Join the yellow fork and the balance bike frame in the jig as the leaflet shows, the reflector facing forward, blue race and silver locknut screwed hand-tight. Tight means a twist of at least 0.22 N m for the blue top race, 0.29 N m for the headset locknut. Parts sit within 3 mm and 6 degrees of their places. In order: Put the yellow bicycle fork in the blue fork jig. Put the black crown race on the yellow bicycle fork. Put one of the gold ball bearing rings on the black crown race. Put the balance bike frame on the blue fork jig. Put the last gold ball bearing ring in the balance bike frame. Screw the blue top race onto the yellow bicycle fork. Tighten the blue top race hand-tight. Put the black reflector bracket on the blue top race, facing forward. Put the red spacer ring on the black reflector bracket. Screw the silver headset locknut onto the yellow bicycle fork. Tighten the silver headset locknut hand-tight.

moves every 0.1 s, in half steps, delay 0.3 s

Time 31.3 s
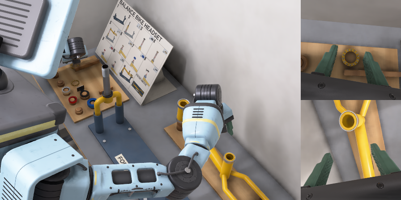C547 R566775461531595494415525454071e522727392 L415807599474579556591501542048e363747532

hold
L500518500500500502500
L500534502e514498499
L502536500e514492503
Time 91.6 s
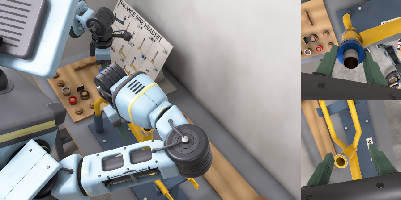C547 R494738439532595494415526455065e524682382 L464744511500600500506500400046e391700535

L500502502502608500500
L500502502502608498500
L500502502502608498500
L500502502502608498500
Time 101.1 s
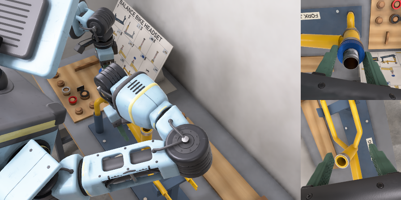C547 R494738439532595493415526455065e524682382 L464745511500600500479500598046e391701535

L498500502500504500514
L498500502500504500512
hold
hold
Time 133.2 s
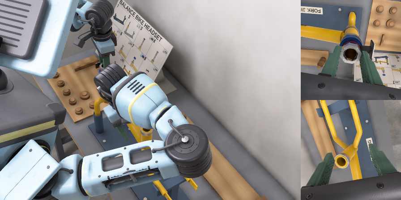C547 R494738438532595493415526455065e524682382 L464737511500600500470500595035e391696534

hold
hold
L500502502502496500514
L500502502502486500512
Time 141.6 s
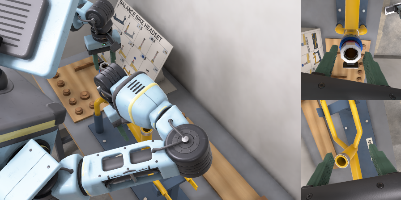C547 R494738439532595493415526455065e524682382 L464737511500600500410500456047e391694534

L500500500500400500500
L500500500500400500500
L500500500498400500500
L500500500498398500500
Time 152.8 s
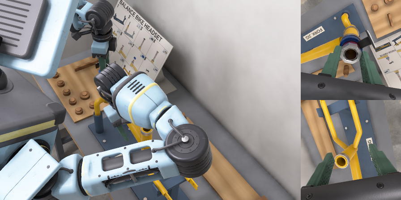C547 R494738439532595493415526455065e524682382 L464738511500600500517500599035e391697534

L500498502502488500512
L500498500500452500500
L500500498500416500500
L500500498500402500500
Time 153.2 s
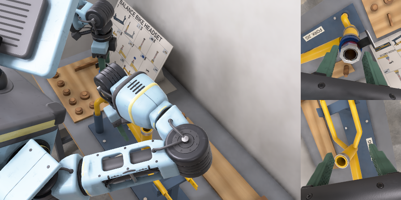C547 R494738439532595493415526455065e524682382 L464738511500600500515500599050e391697534

L500500500500400500500
L500500500498398500500e498490500
L500500500498398500500
L500500500500398500500
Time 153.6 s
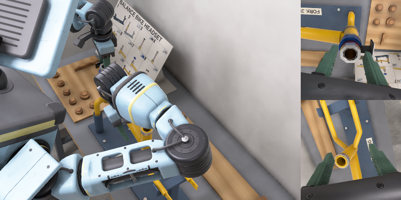C547 R494738439532595493415526455065e524682382 L464737511500600501455499589047e391696534

L500500500500400500500
L500500500500400500500
L500500500500398500500
L500500500498398498500
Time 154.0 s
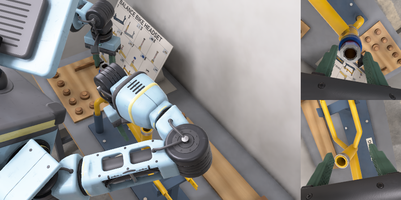C547 R494738439532595493415526455065e524682382 L464737511499600501405499532047e391695534

L500500500498400498500
L500500500500400500500e496490500
L500500500500400500500
L502500500498398500500
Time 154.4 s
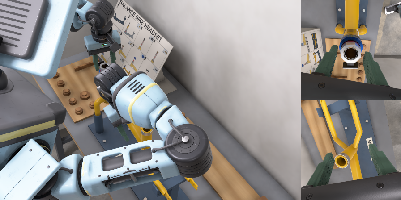C547 R494738439532595493415526455065e524682382 L464737511500600500410500456047e391694534

L500500500498398500500
L500500500500400500500
L500500500500400500500
L500500498498398500500e500486498
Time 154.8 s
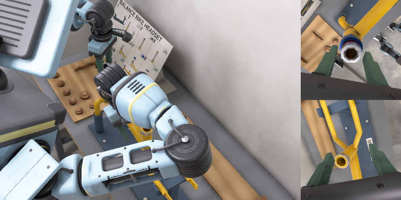C547 R494738439532595493415526455065e524682382 L464737511500600500467500406047e391693534

L500500500498398500500
L500500502500400500500
L500500500500400500500
L500500498498398500500
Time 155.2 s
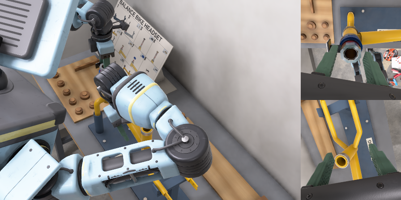C547 R494738439532595493415526455065e524682382 L464737511500600500533500406047e390691534

L500500500498398500500
L500500502500400500500
L500498500500400500500
L500500500498398500500
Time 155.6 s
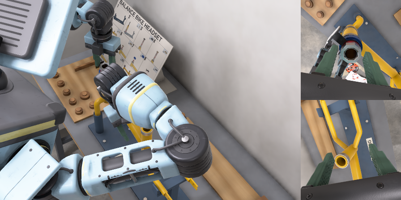C547 R494738439532595493415526455065e524682382 L464737511500600500590500456047e390689534

L500500500498406500460e496484498
L500500500500440500460
L500498500500482500460
L500500500500536500490
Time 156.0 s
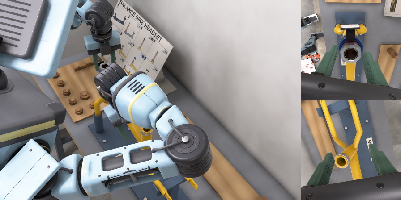C547 R494738439532595493415526455065e524682382 L464738511500600500591500540047e390688534

L500500500500582500490
L500500500500602500490
L500500500502604500500
L500500500502604500500
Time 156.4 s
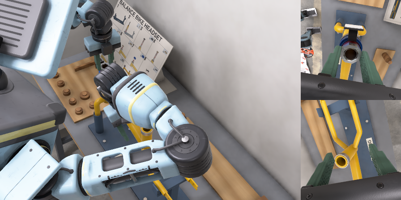C547 R494738439532595493415526455065e524682382 L464737511500600500593500537035e389686534

L500500500502604500500
L500500500502604500500
L498500500502604500500
L498500500502604500500
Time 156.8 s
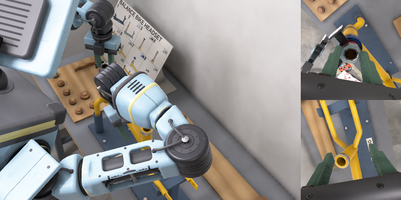C547 R494738439532595493415526455065e524682382 L464737511500600500592500460035e390689534

L498500500502606500500e500502500
L498500500502604500500
L498500500502604500500
L498500500502604500500
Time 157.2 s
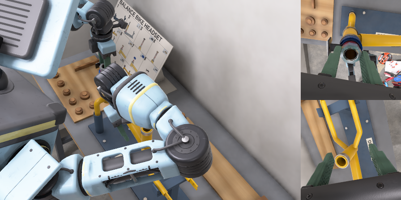C547 R494738439532595493415526455065e524682382 L464737511500600500535500406035e391692534

L498500502502604500500
L498500502502604500500
L498500502502604500500
L498500502502604500500
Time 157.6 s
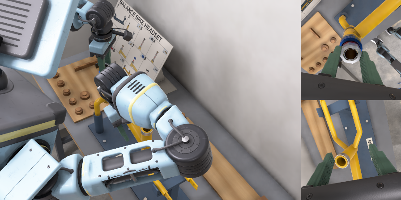C547 R494738439532595493415526455065e524682382 L464738511500600500457499410035e391693534

L498500502504604498500e500496500
L498500502504604498500
L498500502502598500500
L500500502500562500500
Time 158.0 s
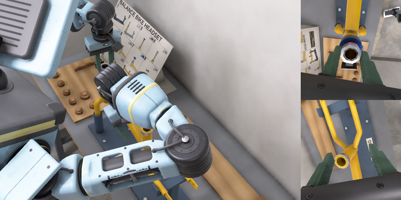C547 R494738439532595493415526455065e524682382 L464738510499600499406499467035e391695534

L500500500500526500500
hold
hold
L498500498500504500515
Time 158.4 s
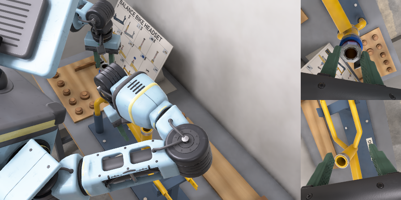C547 R494738439532595493415526455065e524682382 L464738511500600500402500520037e391695534

L498500498500504500509
hold
hold
hold
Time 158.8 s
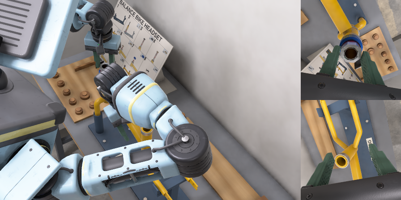C547 R494738439532595493415526455065e524682382 L464738511500600500402500522039e391695534

hold
L496466500
L490434499502500496500
L470434496507500485500
L448450496510500479500
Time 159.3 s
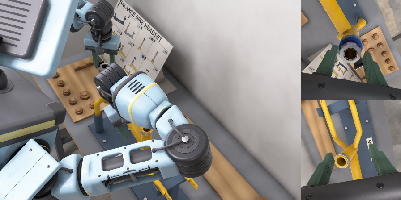C547 R494738439532595493415526455065e524682382 L464738511500600500403500524046e391695534

L436456497510500475500
L433458495510500473500
L433460495512500473500
L439462495512500475500
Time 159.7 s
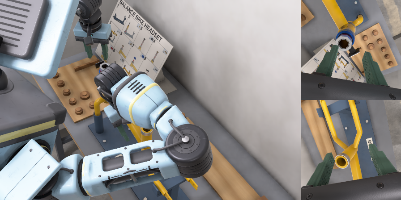C547 R494738438532595494415525455065e524682382 L457725510509599505403508524046e383689537

L464478497
L488494499500500498500
hold
L502500500500500500500
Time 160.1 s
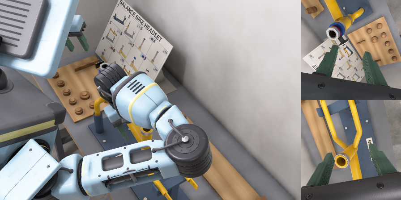C547 R494738439532595494415526455065e524682382 L443715509530594514407526525046e365687542

hold
hold
hold
hold
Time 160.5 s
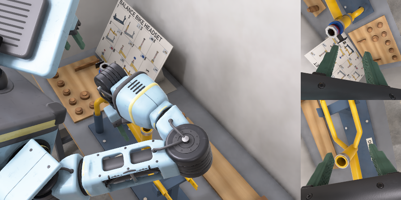C547 R494738439532595493415525455065e524682382 L441715509531594514407527525046e363687542

hold
hold
hold
hold
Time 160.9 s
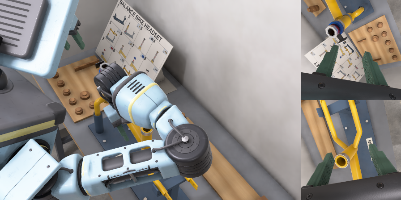C547 R494738439532595493415526455065e524682382 L441715509531594514407527525046e363687542

hold
hold
hold
hold
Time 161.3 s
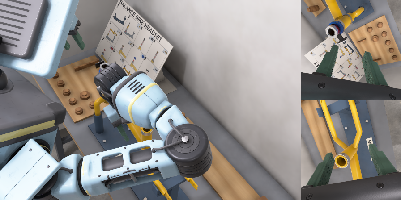C547 R494738439532595493415526455065e524682382 L441715509531594514407527525046e363687542

done
